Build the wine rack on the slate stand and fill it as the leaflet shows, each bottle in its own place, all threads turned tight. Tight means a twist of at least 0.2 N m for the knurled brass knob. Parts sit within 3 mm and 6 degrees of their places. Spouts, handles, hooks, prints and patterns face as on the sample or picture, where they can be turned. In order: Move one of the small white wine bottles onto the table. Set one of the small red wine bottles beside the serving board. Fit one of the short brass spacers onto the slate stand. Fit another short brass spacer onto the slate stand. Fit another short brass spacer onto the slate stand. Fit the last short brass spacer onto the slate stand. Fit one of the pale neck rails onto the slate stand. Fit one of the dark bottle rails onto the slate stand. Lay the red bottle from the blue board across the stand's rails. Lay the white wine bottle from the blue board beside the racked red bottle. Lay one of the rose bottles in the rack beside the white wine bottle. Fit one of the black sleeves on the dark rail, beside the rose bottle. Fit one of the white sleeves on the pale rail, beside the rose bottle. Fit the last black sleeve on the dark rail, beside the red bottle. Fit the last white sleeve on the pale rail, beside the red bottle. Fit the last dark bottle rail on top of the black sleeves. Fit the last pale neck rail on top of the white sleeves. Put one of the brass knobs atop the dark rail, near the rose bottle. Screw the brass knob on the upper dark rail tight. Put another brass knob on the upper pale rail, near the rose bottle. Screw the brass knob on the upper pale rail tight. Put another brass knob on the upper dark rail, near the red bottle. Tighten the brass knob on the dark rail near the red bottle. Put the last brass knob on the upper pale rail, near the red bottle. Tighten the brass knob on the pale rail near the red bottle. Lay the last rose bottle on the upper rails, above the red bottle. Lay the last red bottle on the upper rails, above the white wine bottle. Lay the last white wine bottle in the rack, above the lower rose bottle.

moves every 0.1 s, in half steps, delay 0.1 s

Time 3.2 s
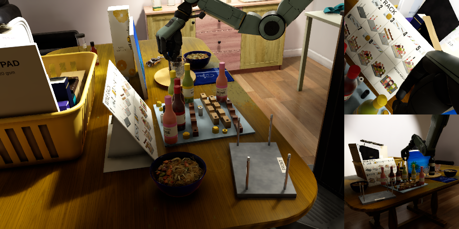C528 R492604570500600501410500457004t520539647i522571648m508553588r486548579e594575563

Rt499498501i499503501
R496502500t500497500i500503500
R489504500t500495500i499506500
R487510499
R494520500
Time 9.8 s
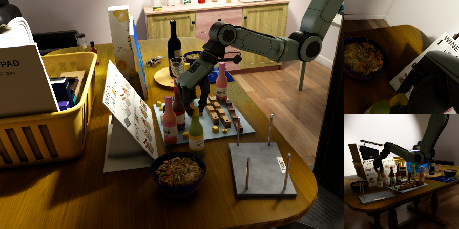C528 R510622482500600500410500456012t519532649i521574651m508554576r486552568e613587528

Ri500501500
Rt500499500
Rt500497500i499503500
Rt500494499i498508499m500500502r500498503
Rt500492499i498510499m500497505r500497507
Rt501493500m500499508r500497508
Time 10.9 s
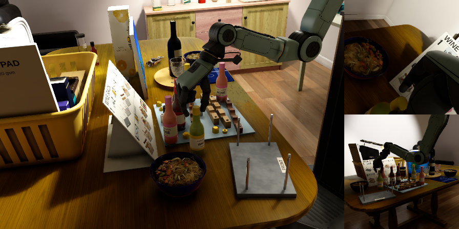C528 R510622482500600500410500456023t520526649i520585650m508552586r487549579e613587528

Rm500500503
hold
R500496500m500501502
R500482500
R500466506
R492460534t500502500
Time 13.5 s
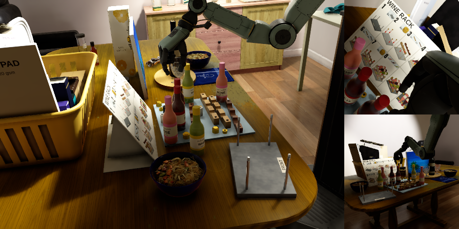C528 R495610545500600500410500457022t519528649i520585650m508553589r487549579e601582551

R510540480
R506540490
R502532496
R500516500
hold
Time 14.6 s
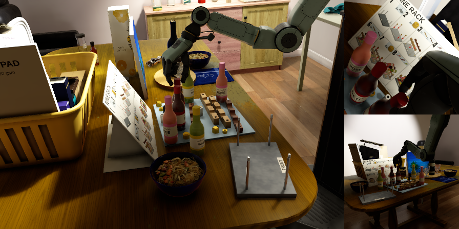C528 R497619542500600500410500457016t520532649i520582650m508553589r487549579e604584549

Ri501495500
Rt500504500i501495500
Rt500499500i501495500
Rt500502499i500497499
Rt501510497i501492497m500500498r500500498
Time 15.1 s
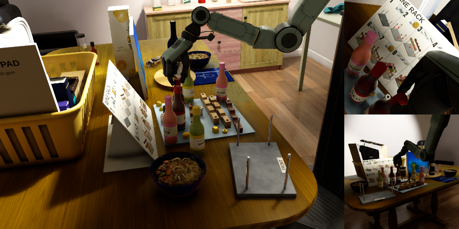C528 R497619542500600500410500457011t520534649i521576650m508553589r487549579e604584549

Rt501518495i502486495m500499496r500500496
Rt502519495i503483495
Rm500500496r500500497
Rm500500496r500500497
Ri502483494m500500496r500500497
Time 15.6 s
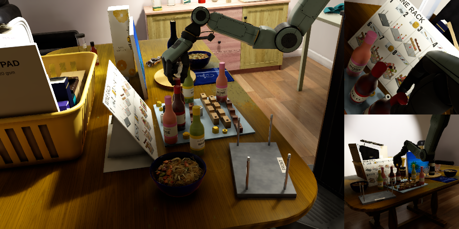C528 R497619542500600500410500457008t520536648i522575650m508552584r487549575e604584549

Rm500500496r500501497
Rm500500496r500501497
R500496500
R498482506m500501497r500501497
R496464516
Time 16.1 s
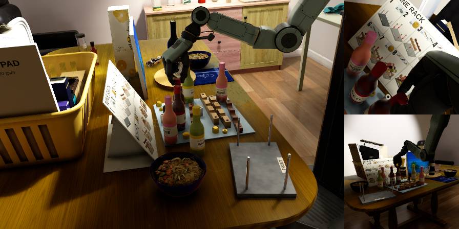C528 R497619542500600500410500457008t520536648i521574650m508552578r487550570e604584549

R494448541
R490440565m500501499r500501499
R486446585
R482456596
R478466599
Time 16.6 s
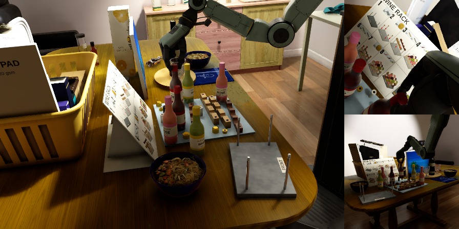C528 R494606559500600500410499457009t520536648i521574650m508554576r486551568e596578558

R477476601
R480490604
R482504605
R483518603
R485530600
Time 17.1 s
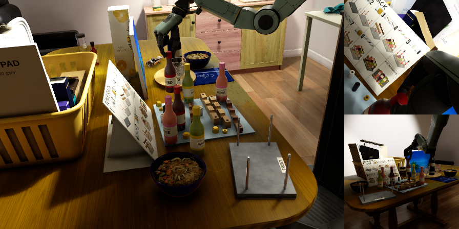C528 R488603588500600499410500457009t520536648i521574650m508554576r486551568e588567573

R489538593
R491542585
R492548566
R494550545
R497542523
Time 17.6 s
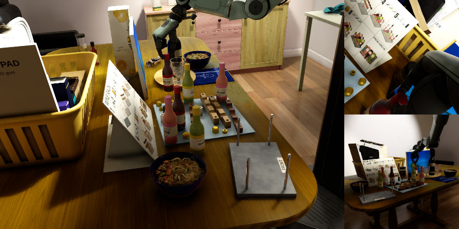C528 R485616610500600499410500457009t520536648i521574650m508554576r486551568e584556585

R500528506
R501514498
hold
hold
R500500500t501511497i501490497
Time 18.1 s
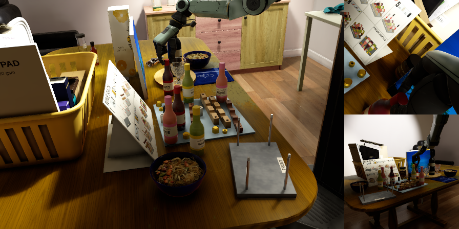C528 R485622612500600500410500457009t520536648i521574650m508554576r486551568e583555586

Rt500502500i500498500
Rt500499500i500501500
hold
Rt500499500
Ri500501500
Rt500496500i499504500
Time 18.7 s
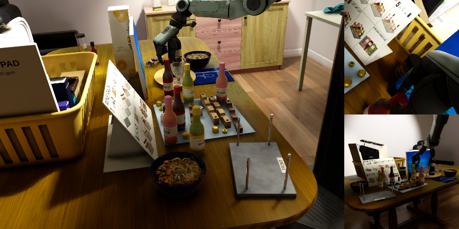C528 R485622612500600500410500457013t520534649i521576650m508554576r486551568e583555586

Rt500493500i499508500m500501504r500498505
Rt500495500m500498509r500499506
Rm499500507r500499506
Rm499501505r500499506
Rm500500503r500499505
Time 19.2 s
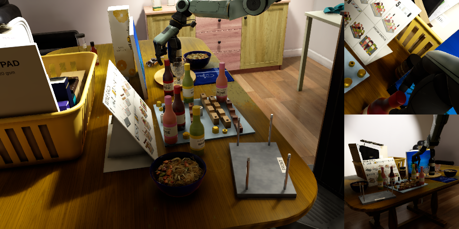C528 R485622612500600500410500457022t519528649i520585650m508553584r487550574e583555586

Rm500500503r500499504
hold
Rm500500502
hold
Rm500500502
R500492500m500499502
R500476500
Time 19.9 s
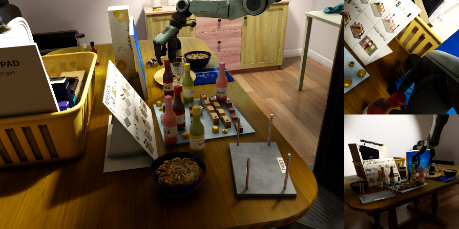C528 R485621612500600500410500457022t519528649i520585650m508553589r487548579e583555586

R500470494498504499500
R499480482496512498500
R499498471496518500500t500503500i500497500
R499512467496522500500t500505500i500495500
R496520462494526500500t500505500
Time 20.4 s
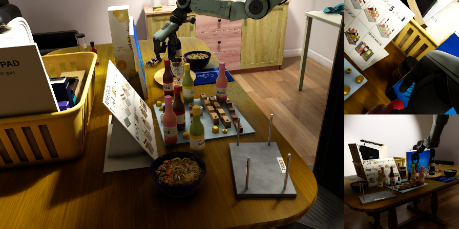C528 R485617608500600497406499467019t519529649i520583650m508552590r487548579e587562581

R494524456492530499500t500502500
R491530453491532501500t501512497i502488497m500500498r500500498
R490534450491534501500t500501500i500498500m500501500r500500501
R491536449491534501500t501507498i501493498m500500499r500500499
R491534449491534501500t499495501i499505501m500500501r500500501
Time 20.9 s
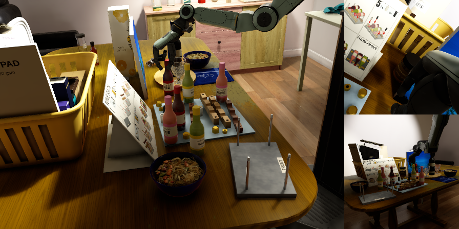C528 R483624596499599490400498493006t520538647i521574649m508552588r487548579e591570572

R492536451491534501500
R492536451490536502500
R492538451490536502500t500498501
R493540454490534502500
R496540457490532502500
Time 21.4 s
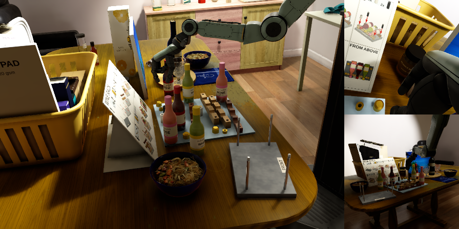C528 R480636581492598481405498530013t519533649i520579650m508552589r487548579e597578560

R500540463490530502500
R502538470492526503500
R502538475493522501500
R502536479495516502500
R500534489497510503500
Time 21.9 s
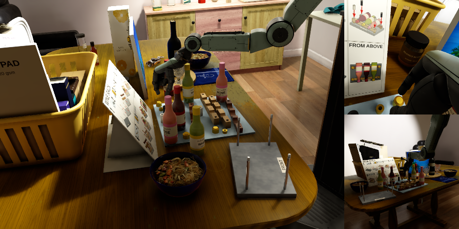C528 R479646572485596476415500553013t519533649i520579650m508552589r487548579e599580555

R500530494497506501500
hold
R500502500
hold
hold
R497508492
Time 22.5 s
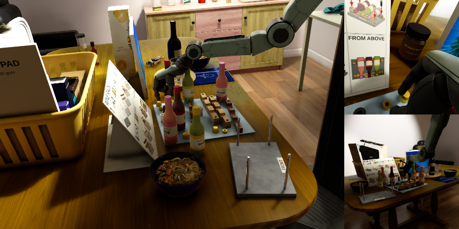C528 R480651571483596476417500556013t519533649i520579650m508552589r487548579e599580554

R491520485
R487528484
R491530485
R496526490
R497518497
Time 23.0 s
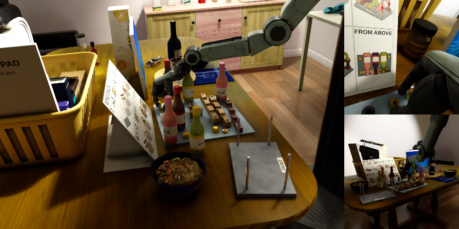C528 R477657567484596475417500556013t519533649i520579650m508552589r487548579e595578553

R500512500
R500508500
hold
hold
hold
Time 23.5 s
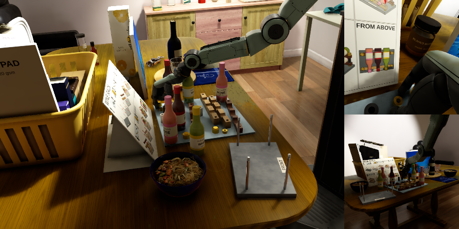C528 R477660567483596475417500556014t519533649i520579650m508552589r487548579e593576554

R500502500t500503500
Rt500507500i500497501
hold
Rt500506499i501495500
Rt500506500i501493500
Rt500505500i501494500
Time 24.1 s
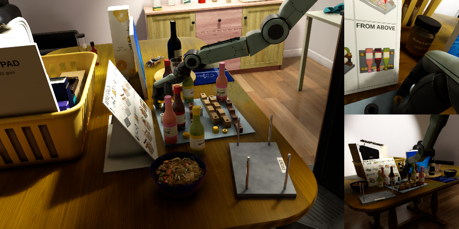C528 R477660567483596475417500556005t520539649i521575650m508552589r487548579e593576554

Rt500501499i500498499
Rt500505498i500495498m500500498r500500498
Rt500506498i501494498m500499496r500500496
Rt500507498
Rm500500496r500500496
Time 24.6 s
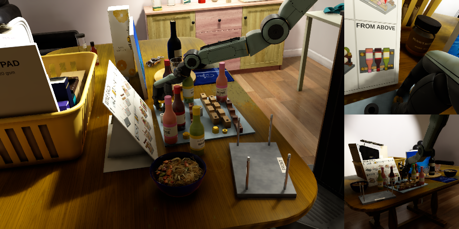C528 R477660567483596476417500556003t520539649i521572650m508552587r487548576e593576554

Rm500500496r500500497
Rm500500496r500500497
R501498498m500500496r500501497
R506486496
R514472493t500504499i500496499m500501499r500501499
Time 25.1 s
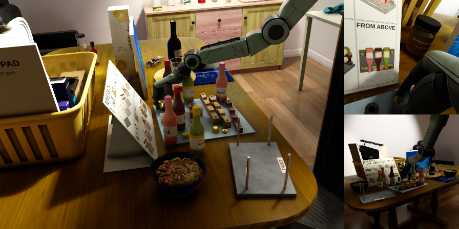C528 R477659567483596476417500556003t519540648i521573650m508552580r487549571e595578553

R531466483t501504499m500501501r500501501
R544466473
R555468467501498498500r500500501
R561468458
R566470451500498500500t501506499i501495499
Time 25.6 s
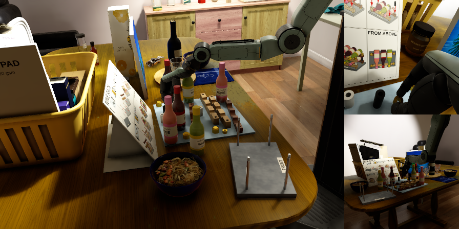C528 R490649559484596476417500556004t519540649i521573650m508553581r487550572e612588548

R570470442i501494498
R569470433498496499500m500500499r500500499
R568472431
R564474429499496497500r500501499
R563474427m500500499r500501499
